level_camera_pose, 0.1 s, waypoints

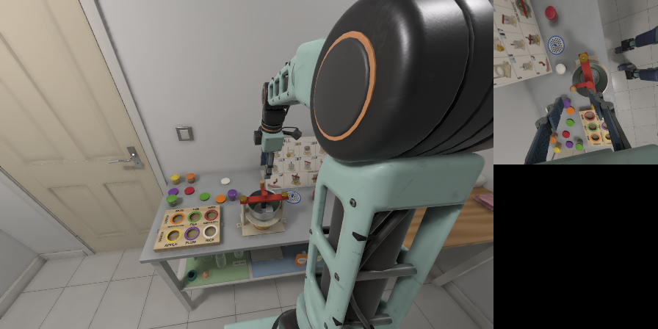R 72 387 505, -2 98 18, 13 18 -98, 60. Base. Camera 1559, 0 59 81, 100 0 0
R518597376498598518513518402060 B500500500

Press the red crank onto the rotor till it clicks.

R518595378498598521513521403060
